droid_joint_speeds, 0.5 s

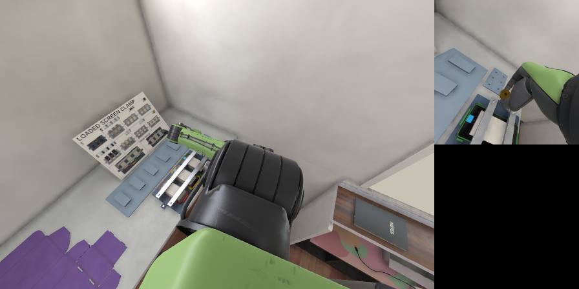R joints 5 37 79 -89 94, 399 -530 123, 0 0 -100, -17 -99 0, 11, tips 15 29 124, 15 66 125, 6 45 62, -10 43 55. Torso joints 885. Base. Head -68 53. Camera 77 -69 832, 23 -56 -79, -93 -37 0

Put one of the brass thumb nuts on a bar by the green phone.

[0.00, 0.00, 0.00, 0.00, 0.00, 1.00, 0.000, 0.000, 0.000, 0.000, 0.000, 0.000, 0.000, 0.000, 0.000, 0.000, 0.000, 0.000, -0.076, 0.000, 0.000, 0.000, 0.00, 0.00]
